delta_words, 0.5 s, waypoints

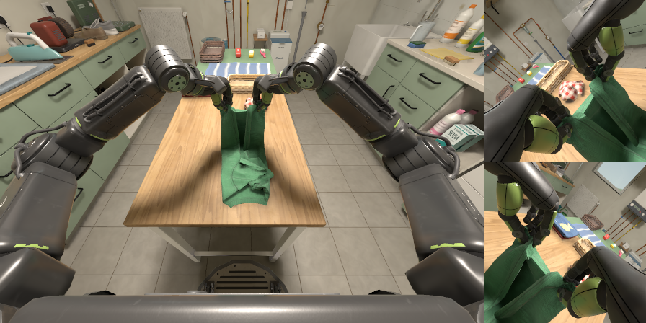R 54 293 474, -15 97 19, -47 -24 85, 0, tips 15 45 122, 16 60 125, 3 57 125, -12 53 122, -28 55 109. L -56 292 466, 15 97 20, -47 25 -85, 0, tips 16 -49 121, 22 -62 126, 4 -56 124, -13 -53 122, -28 -55 109. Base. Head 0 50. Camera 464, 0 77 64, 100 0 0

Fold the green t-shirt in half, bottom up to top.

R down 2 away 3 tipaway 0t504525486i503479491m501492496r500500500l500500500 L down 2 away 3 tipaway 0t503477487i499522492m501507496r500499500l500499500 B484500500
